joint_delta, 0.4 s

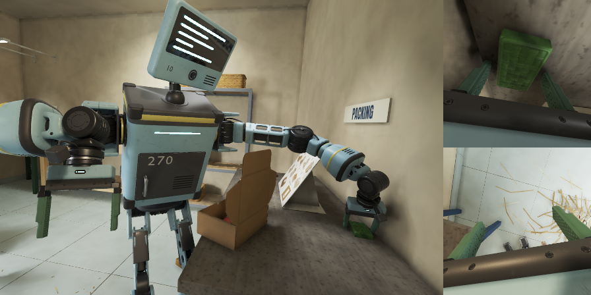R joints 108 65 -77 134 -107 93 -101, 436 -283 170, 33 -6 -94, -20 -98 -1, 110. L joints 117 54 -123 55 93 -79 -47, 508 611 19, -25 28 -93, -75 -67 0, 82. Torso joints 412. Base. Camera 909 -240 391, -86 49 -12, 49 87 5

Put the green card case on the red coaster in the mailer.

L500500500500500499500468 B500500500
